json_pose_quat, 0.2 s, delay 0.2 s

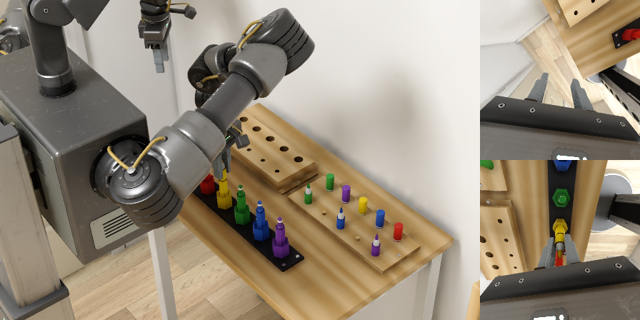R 396 9 116, 0 0 -100, -96 -28 0, 18. L 451 336 231, 1 0 -100, -68 -73 0, 45. Base. Camera -373 -1194 1316, 44 64 -64, 80 -59 -5
{"right": {"position": [0.396, 0.009, 0.116], "rotation": [0.001, 0.801, -0.599, 0.001], "gripper": 0.018}, "left": {"position": [0.451, 0.336, 0.231], "rotation": [0.001, 0.931, -0.366, 0.003], "gripper": 0.045}, "base": [0.000, 0.000, 0.000]}

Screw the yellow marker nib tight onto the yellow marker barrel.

{"right": {"position": [0.396, 0.010, 0.115], "rotation": [0.000, 0.424, -0.905, 0.000], "gripper": 0.011}, "left": {"position": [0.450, 0.336, 0.231]}}
